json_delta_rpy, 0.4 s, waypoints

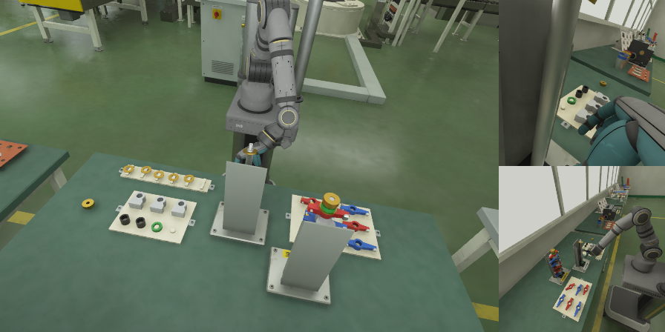R 507 37 158, 47 6 -88, 17 -99 2, 29, tips 13 11 104, 12 67 105, 6 37 62. Base. Camera 1080 92 721, -75 -6 -66, -17 98 10

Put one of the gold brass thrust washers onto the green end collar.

{"arm": {"position": {"x": -0.3, "y": -0.6, "z": 169.4}, "rotation": {"roll": 0.0, "pitch": -0.1, "yaw": 0.5}, "grip": 0.36, "thumb": {"thumb_x": 0.2, "thumb_y": 0.1, "thumb_z": 0.0}, "index": {"index_x": 0.0, "index_y": 0.2, "index_z": 0.0}, "middle": {"middle_x": 0.0, "middle_y": 0.0, "middle_z": 0.1}}, "base": {"forward": 0.0, "left": 0.1, "turn_left": 0.0}}
